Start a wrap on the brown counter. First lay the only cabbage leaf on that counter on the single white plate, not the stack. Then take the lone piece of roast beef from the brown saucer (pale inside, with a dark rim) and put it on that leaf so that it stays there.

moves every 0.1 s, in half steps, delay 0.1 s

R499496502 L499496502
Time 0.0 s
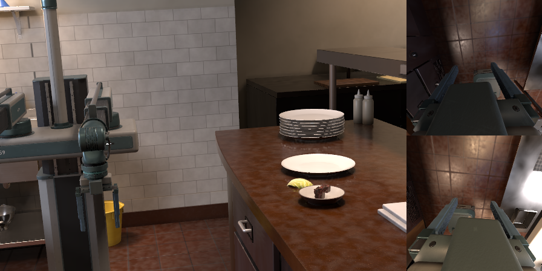C512 R340637593500600500401500486080e336574619 L424637605500600500401500486080e420574631

L514496503498498499500
L538496506496496500500
L567496511493492500500
L592496516489488499500
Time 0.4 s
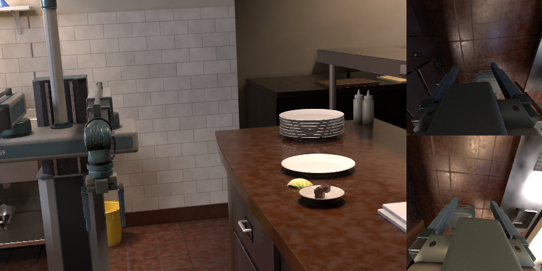C512 R340637593500600500401500486080e336574619 L430637606500600498401500484080e423574632

L608494520489488496500
L612494525489488496500
L610494526489486496500
L609492530489486496500
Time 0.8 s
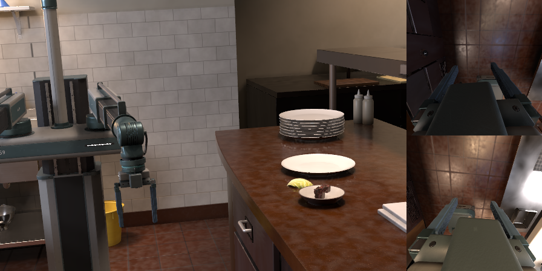C512 R340637593500600500401500486080e336574619 L453636610503599490403500474080e441574640

L607492534489488496500
L605492537489488496500
L605492542489486496500
L603490545489486496500
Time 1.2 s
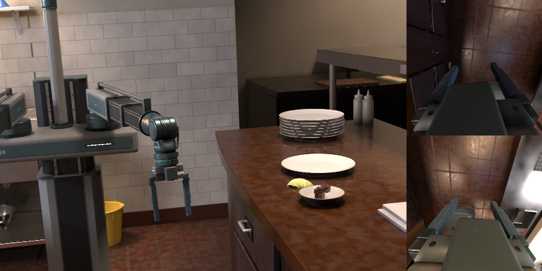C512 R340637593500600500401500486080e336574619 L476636617506598482406500465080e459574650

L601490549490486494500
L599490552490486494500
L597488556490486494500
L598488558490486494500
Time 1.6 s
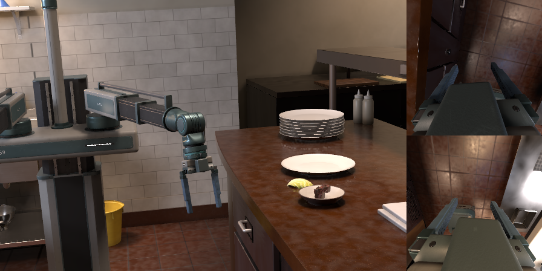C512 R340637593500600500401500486080e336574619 L498634627512596475410500455080e475574663

L594488561490486494500
L592488564490488494500
L589486569491488492500
L588486571491486492500
